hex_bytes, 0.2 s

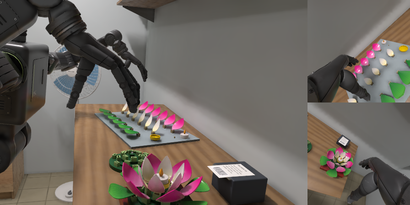R -94 123 542, 0 100 0, 99 0 13, 96, tips 15 -12 123, 21 106 124, 4 106 125, -13 107 122, -28 104 102. L -93 182 1417, 0 100 0, -99 0 -13, 96, tips 15 12 123, 21 -106 124, 4 -106 125, -13 -107 122, -28 -104 102. Base. Camera 425, 1 21 98, 100 -6 0

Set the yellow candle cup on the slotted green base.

7EA80680B8008008000008008008008008008008008008008008008008008008008157FA7FA80080080000080080080080080080080080080080080080080080080088F5918BE
